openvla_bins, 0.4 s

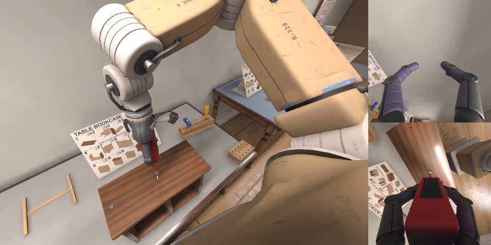R -99 87 432, 1 71 70, 15 69 -71, 34, tips 0 -24 145, 0 27 146. L -420 -77 221, -44 -62 65, -2 -72 -70, 47, tips 0 32 146, 0 -31 146. Base. Head -40 44. Camera 822, 0 -72 -70

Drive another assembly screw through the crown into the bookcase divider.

127 132 132 128 128 128 40 128 128 128 128 128 128 128 128 128 128 128 128 94 128 128 128 128 128 128 128 128 128 128 128
